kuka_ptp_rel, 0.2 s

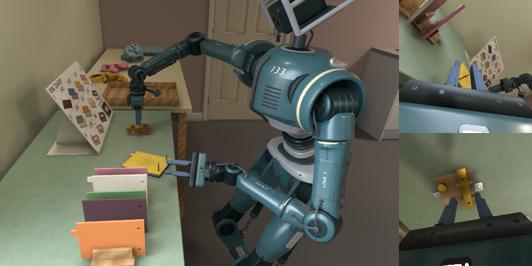R joints 102 59 -122 84 -81 68 -150, 492 -402 63, 1 0 -100, 15 99 0, 40. L joints 2 22 -56 112 -70 -38 -52, 426 0 65, 93 -36 0, -25 -65 72, 22. Torso joints 397. Base. Camera 572 801 604, -26 -86 -45, -96 26 5

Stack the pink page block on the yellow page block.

L: PTP_REL {A1 0.67, A2 1.82, A3 0.34, A4 0.23, A5 -0.05, A6 -1.79, A7 -6.01}
